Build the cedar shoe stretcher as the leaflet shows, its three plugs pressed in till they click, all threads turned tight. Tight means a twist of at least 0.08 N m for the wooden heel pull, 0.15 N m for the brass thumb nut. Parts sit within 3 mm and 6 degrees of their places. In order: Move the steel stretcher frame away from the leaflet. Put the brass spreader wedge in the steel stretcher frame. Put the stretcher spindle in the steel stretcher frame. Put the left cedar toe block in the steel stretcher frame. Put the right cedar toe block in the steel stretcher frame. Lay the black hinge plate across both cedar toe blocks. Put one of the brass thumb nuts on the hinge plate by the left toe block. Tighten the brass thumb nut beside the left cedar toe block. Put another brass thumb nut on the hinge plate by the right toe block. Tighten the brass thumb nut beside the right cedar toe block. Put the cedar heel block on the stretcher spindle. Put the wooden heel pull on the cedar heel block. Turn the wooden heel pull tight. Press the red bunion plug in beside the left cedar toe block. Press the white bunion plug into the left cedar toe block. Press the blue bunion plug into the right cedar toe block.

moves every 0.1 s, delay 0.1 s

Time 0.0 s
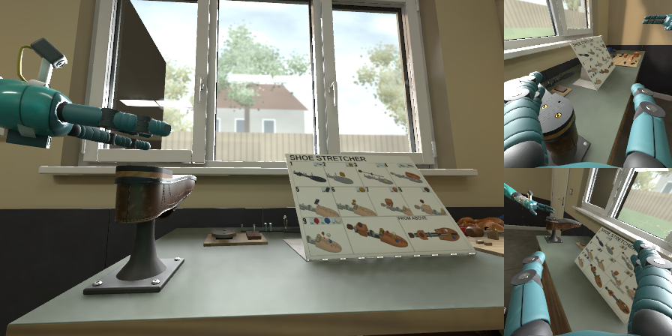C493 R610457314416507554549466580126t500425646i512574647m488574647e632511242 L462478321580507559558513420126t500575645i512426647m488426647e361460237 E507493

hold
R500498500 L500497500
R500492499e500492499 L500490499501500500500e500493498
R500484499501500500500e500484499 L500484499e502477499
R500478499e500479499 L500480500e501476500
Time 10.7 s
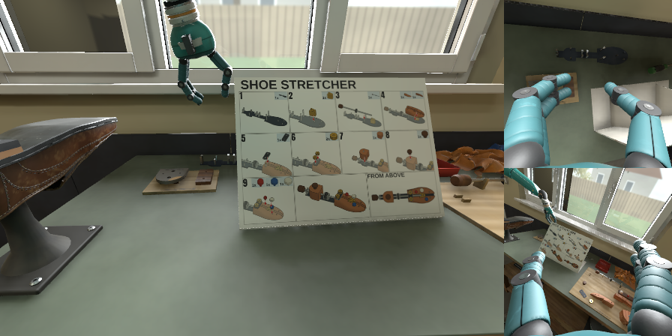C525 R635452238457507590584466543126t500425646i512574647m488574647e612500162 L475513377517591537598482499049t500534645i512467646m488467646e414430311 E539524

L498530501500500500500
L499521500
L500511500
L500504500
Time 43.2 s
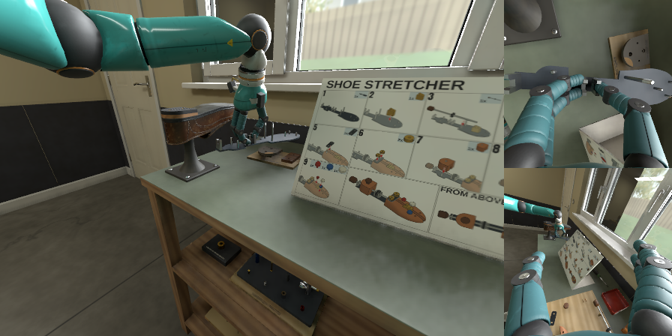C524 R636452241455507589583466544126t500425646i512574647m488574647e614500165 L500535383497595532577482561017t500519645i512486646m488484645e435487330 E539524

L510498505501503499500 B500486517
L509498504501503499500 B500487517
L510498505501503499500 B500487516
L509499505501503500500 B501488515
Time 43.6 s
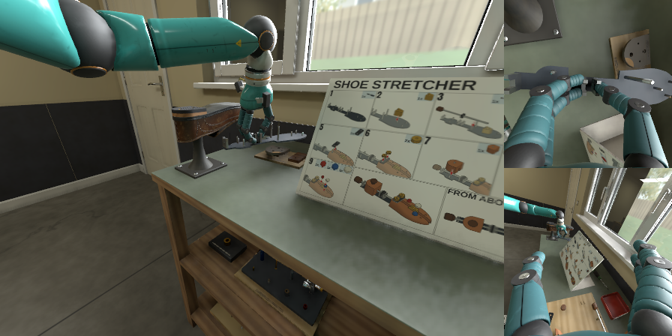C523 R634451243455507589583466544126t500425646i512574647m488574647e613500166 L503534387499595532580481557017t500519645i512486646m488484645e438486332 E539524

L508499505501503500500 B501489514
L509498505501503499500 B500489514
L508498504500503499500 B500489514
L507498503500502499500 B500490513
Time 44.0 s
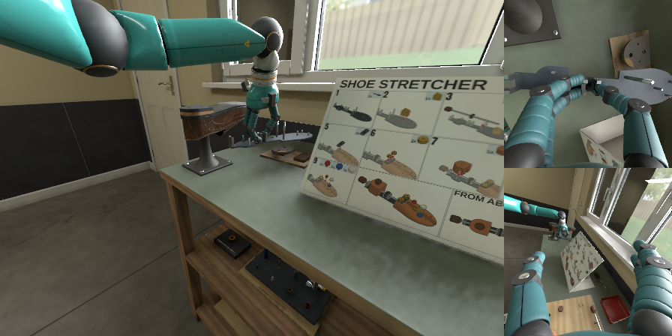C524 R635451240456507589583466544126t500425646i512574647m488574647e613499163 L508534387500595532583482553017t500519645i512486646m488484645e443485330 E539524

L508498503501502499500 B500491512
L507499503501502499500 B500491511
L506498502501502499500 B500492510
L506498502500502499500 B500493509
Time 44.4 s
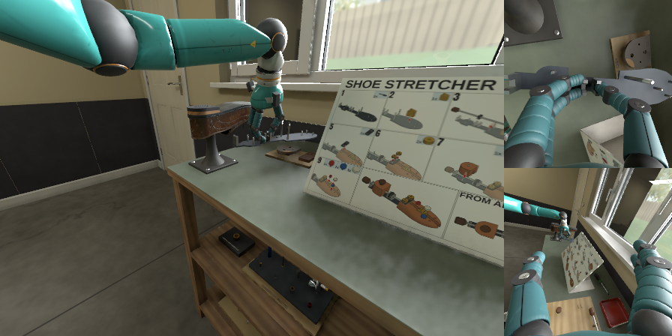C523 R637450238457507590583466543126t500425646i512574647m488574647e614498162 L514533388502595532585481549017t500519645i512486646m488484645e449484330 E539524

L506498502500502499500 B500493509
L505498502 B500493508
L505498502501501499500 B500494507
L504498501501501499500 B500495506
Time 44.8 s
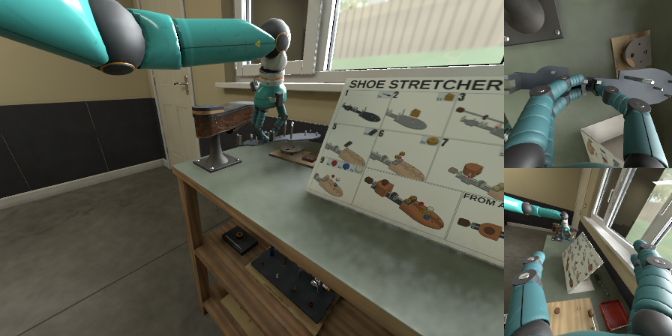C524 R634453238457507590584466542126t500425646i512574647m488574647e610502162 L515536390503595532586481547017t500519645i512486646m488484645e449487332 E539524

L502499501501501500500 B501496506
L502499501 B501496505
L503498501500501499500 B500497504
L503498500 B500498503
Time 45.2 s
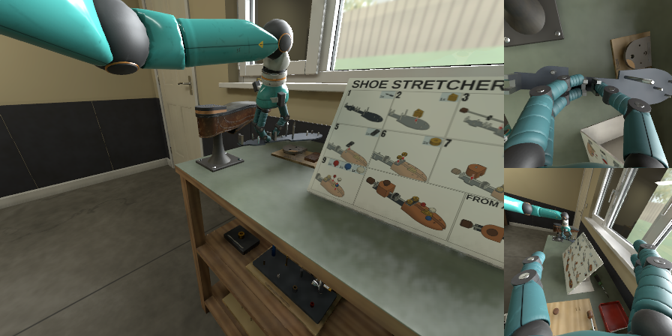C525 R635453241456507589583466544126t500425646i512574647m488574647e613501165 L515536391502595532586482547017t500519645i512486646m488484645e451486331 E539524

B500498502
hold
L501498500
L501498500
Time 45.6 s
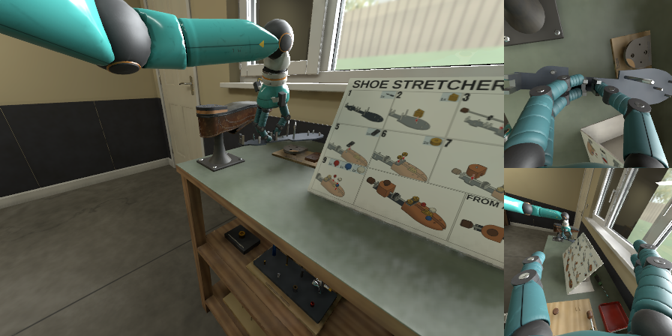C525 R635453241456507590583466544126t500425646i512574647m488574647e612501164 L515536392503595532587482547017t500519645i512486646m488484645e451486332 E539524

hold
hold
hold
E498500
E480501
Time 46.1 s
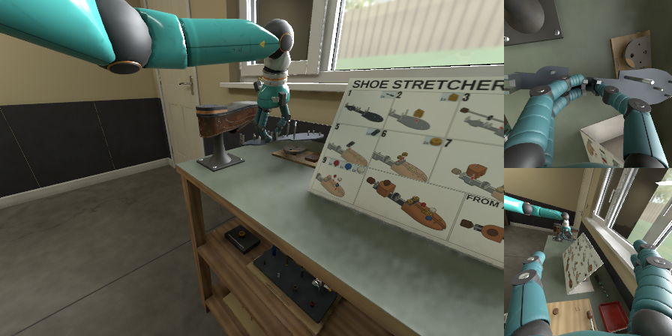C525 R635453241456507590583466544126t500425646i512574647m488574647e612501164 L515536392503595532587482547017t500519645i512486646m488484645e451486332 E539524

E450504
E416507
E389509
E376510
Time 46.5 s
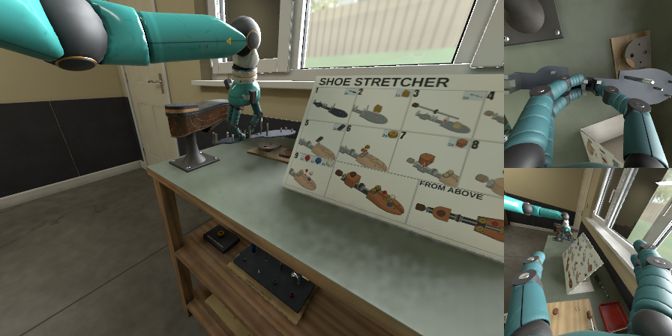C525 R633452254447507585578466552126t500425646i512574647m488574647e618501176 L498536392500595532581482555017t500519645i512486646m488484645e441486325 E525525

E381510
E402508
E436505
hold
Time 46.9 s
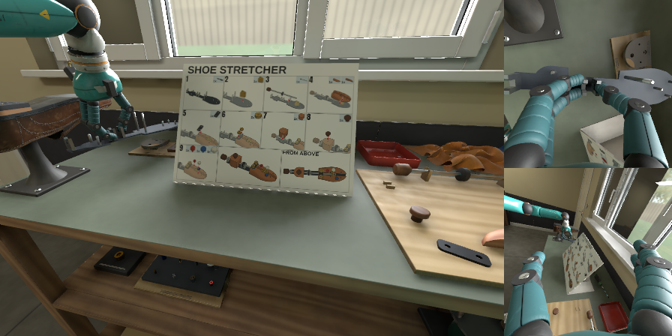C527 R603450310413507548543466584126t500425646i512574647m488574647e628498235 L418533365484595528544482588017t500519645i512486646m488484645e400484279 E497527

hold
hold
hold
hold
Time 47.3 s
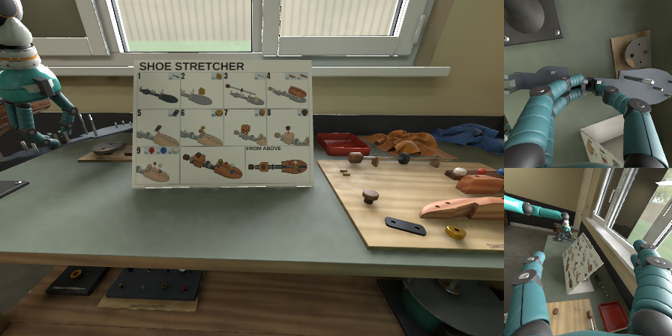C528 R583450330405507531527466590126t500425646i512574647m488574647e622498260 L392533350479595524527482594017t500519645i512486646m488484645e390484262 E493528

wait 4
L500497489502499500500
L499495476502498501500
L497494462
L497493455501501500500
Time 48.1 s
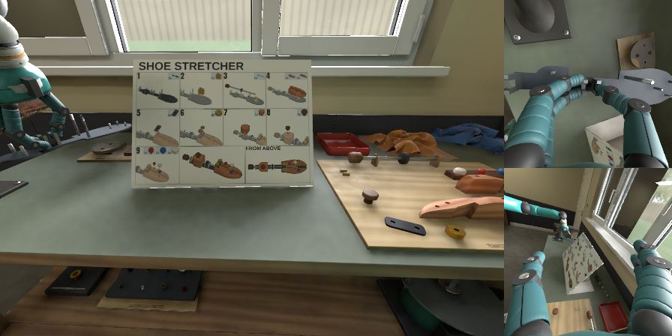C528 R583450330405507531527466590126t500425646i512574647m488574647e622498260 L391532343477594525526481595017t500519645i512486646m488484645e386484257 E493528

L495494451501504500500
L494495452501506500500
L492496454500509499500
L491496457500512499500
